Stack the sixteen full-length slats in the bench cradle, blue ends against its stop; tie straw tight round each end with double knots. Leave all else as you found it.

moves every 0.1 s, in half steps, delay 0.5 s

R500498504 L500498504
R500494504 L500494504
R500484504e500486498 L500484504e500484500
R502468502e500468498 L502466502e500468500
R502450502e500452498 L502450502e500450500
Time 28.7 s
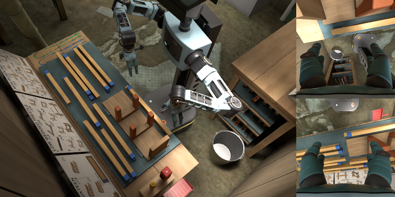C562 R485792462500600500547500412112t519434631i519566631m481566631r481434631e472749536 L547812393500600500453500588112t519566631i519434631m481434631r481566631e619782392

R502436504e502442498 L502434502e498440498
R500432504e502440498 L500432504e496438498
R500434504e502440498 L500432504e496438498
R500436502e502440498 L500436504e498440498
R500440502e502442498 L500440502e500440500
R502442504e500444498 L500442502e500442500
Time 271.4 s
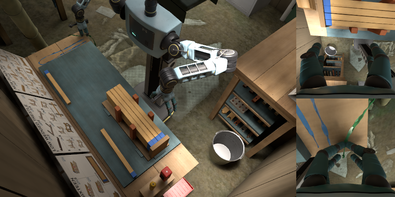C562 R394859583494600498453499588000t519493630i519507630m481521631r481480631e444749610 L531775391500600500433500574112t519566631i519434631m481434631r481566631e600728422

R500506500496500504500
hold
R498504500t500496499i500498499
Rt501496499
R498504500
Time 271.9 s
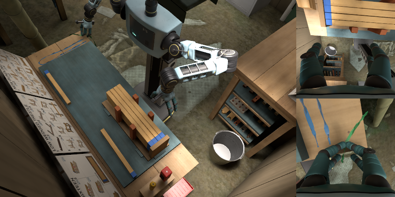C562 R395860584467593484455500589000t518494631i519508631m481521631r481480631e456749613 L531775391500600500433500574112t519566631i519434631m481434631r481566631e600728422

Rt501497499i500497499
Rt500499499i500496498
Rt500501500i500496499
hold
Rt499504501i500502501
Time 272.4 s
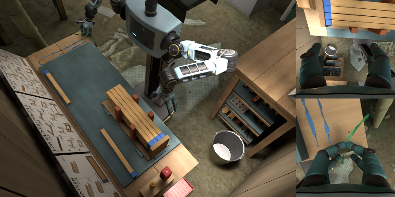C562 R395860584466593483455500589000t519492630i519507630m481521631r481481630e457750614 L531775391500600500433500574112t519566631i519434631m481434631r481566631e600728422

Ri500501501
Rt498504501i500501500
Rt498504500
Rt498504499
hold
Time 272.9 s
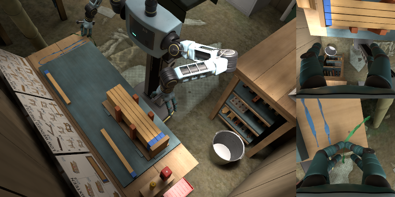C562 R395860583466593483455500589000t519491630i519505630m481521631r481481630e457750614 L531775391500600500433500574112t519566631i519434631m481434631r481566631e600728422

hold
hold
hold
hold
hold
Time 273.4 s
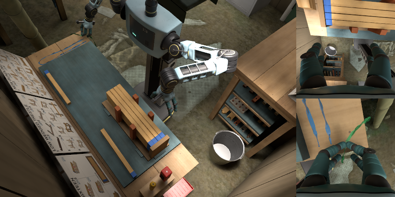C562 R396860583466593483455500589000t518495631i519508631m481521631r481481630e457750614 L531775391500600500433500574112t519566631i519434631m481434631r481566631e600728422

hold
hold
hold
hold
hold
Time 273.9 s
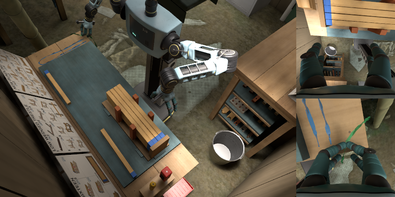C562 R396860583466593483455500589000t518495631i519508631m481521631r481481630e457750614 L531775391500600500433500574112t519566631i519434631m481434631r481566631e600728422

hold
hold
hold
hold
hold
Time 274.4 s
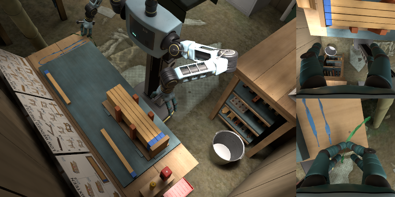C562 R396860583466593483455500589000t518495631i519509631m481521631r481481630e457750614 L531775391500600500433500574112t519566631i519434631m481434631r481566631e600728422

hold
hold
hold
hold
hold
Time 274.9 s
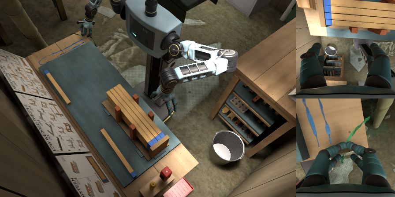C562 R396860583466593483455500589000t518495631i519509631m481521631r481481630e457750614 L531775391500600500433500574112t519566631i519434631m481434631r481566631e600728422

hold
hold
hold
hold
hold
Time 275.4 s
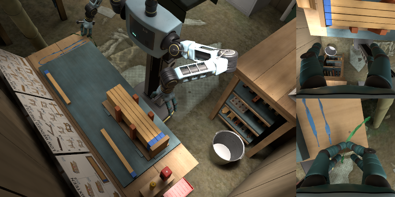C562 R396860583466593483455500589000t518495631i519509631m481521631r481481630e457750614 L531775391500600500433500574112t519566631i519434631m481434631r481566631e600728422

hold
hold
hold
hold
hold
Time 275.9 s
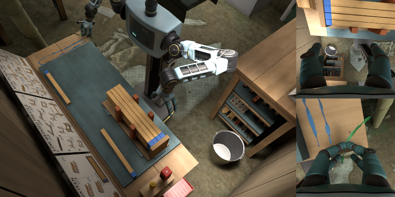C562 R396860583466593483455500589000t518495631i519509631m481521631r481481630e457750614 L531775391500600500433500574112t519566631i519434631m481434631r481566631e600728422

hold
hold
hold
hold
hold
Rt501497500m500497500r500499500
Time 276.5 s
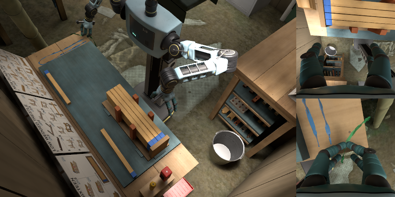C562 R396860583466593483455500589000t518495631i519509631m481521631r481481630e457750614 L531775391500600500433500574112t519566631i519434631m481434631r481566631e600728422

Rm500493498
Rr500503500
Rt502498500i500497500m500493498r500506499
Rt502498500i500496499m500494498
Rm500494498
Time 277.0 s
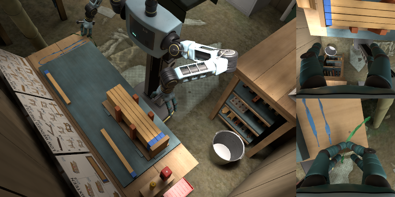C562 R396860583466593483455500589000t518495631i519508631m481521631r481481630e457750614 L531775391500600500433500574112t519566631i519434631m481434631r481566631e600728422

Rt500501500i500496499m500494497
Rt499502500m500494497
Rt498503500m500494497
Rt497504499m500494497
Rt497505499m500494497
